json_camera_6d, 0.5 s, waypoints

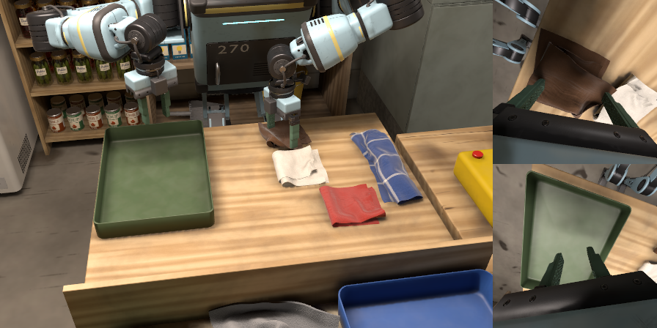R -217 -118 1248, 0 79 62, 79 -38 48, 45. L 96 -83 1403, 5 82 57, 47 49 -74, 109. Base. Camera 832, -1 -78 -62
{"right": {"position": [-0.217, -0.118, 1.248], "rotation": [-0.615, -0.488, 0.620, 0.789, -0.378, 0.485], "gripper": 0.045}, "left": {"position": [0.096, -0.083, 1.403], "rotation": [0.884, -0.300, 0.359, 0.465, 0.489, -0.737], "gripper": 0.109}, "base": [0.000, 0.000, 0.000]}

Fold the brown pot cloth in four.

{"right": {"position": [-0.218, -0.118, 1.249], "rotation": [-0.615, -0.488, 0.620, 0.789, -0.378, 0.485], "gripper": 0.045}, "left": {"position": [0.104, -0.096, 1.384], "rotation": [0.818, -0.364, 0.445, 0.574, 0.460, -0.677], "gripper": 0.090}, "base": [0.000, 0.000, 0.000]}
